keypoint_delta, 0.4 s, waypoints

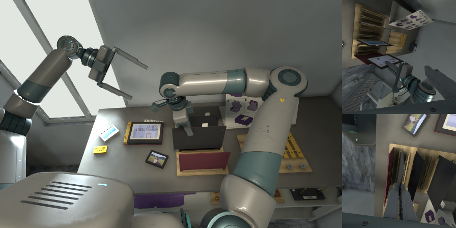R 40 632 466, 26 97 -3, -2 4 100, 4. L -164 438 574, 83 53 -16, 54 -73 41, 126. Base. Camera 907, -5 74 67, 100 6 0

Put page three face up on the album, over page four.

R484391507452509527437505515 L499500499500500501501501501 B500500500
